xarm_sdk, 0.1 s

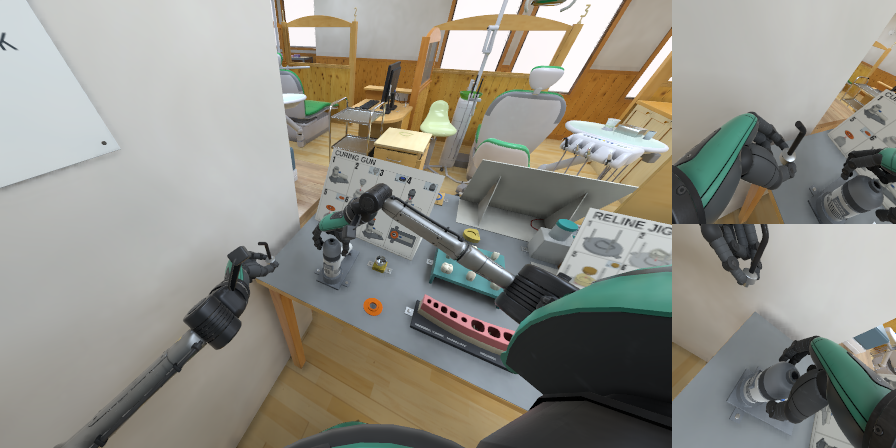R 504 -172 139, 0 -1 -100, 72 69 -1, 59, tips 15 10 124, 24 84 125, 6 83 125, -10 40 66, -21 39 60. L 479 1 179, 44 -70 -57, -85 -53 -1, 9, tips 15 -31 124, 15 -65 125, 7 -45 65, -10 -42 58, -22 -41 53. Base. Head -20 40. Camera 86 -30 612, 71 -26 -65, -34 -94 0
right.set_servo_cartesian([503.9, -171.6, 139.1, -179.5, 0.6, 133.8])
right.set_gripper_position(519)
right.move_thumb(14.8, 9.8, 124.4)
right.move_index(23.8, 83.6, 125.3)
right.move_middle(5.9, 83.2, 125.2)
right.move_ring(-10.1, 40.4, 65.6)
right.move_little(-21.0, 39.5, 59.6)
left.set_servo_cartesian([478.9, 1.2, 179.2, -179.1, -55.5, -58.8])
left.set_gripper_position(81)
left.move_thumb(15.1, -30.5, 124.3)
left.move_index(15.3, -64.8, 125.1)
left.move_middle(6.6, -44.6, 64.6)
left.move_ring(-9.8, -42.0, 57.8)
left.move_little(-21.5, -40.8, 52.5)
base.move(0.0, 0.0, 0.0)
head.move(-20.0, 40.0)

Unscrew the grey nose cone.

right.set_servo_cartesian([503.5, -170.3, 139.8, -180.1, 0.7, 106.8])
right.set_gripper_position(520)
right.move_thumb(14.7, 10.1, 124.4)
right.move_index(23.8, 83.5, 125.2)
right.move_middle(5.9, 83.1, 125.2)
right.move_little(-20.6, 39.0, 59.6)
left.set_servo_cartesian([479.0, 1.4, 179.1, -179.1, -55.5, -58.7])
left.set_gripper_position(0)
left.move_thumb(15.2, -37.2, 122.9)
left.move_index(16.0, -58.8, 124.0)
left.move_middle(6.5, -44.8, 64.1)
left.move_ring(-9.9, -42.0, 57.7)
left.move_little(-21.2, -40.8, 52.7)
base.move(0.1, -0.1, 0.0)
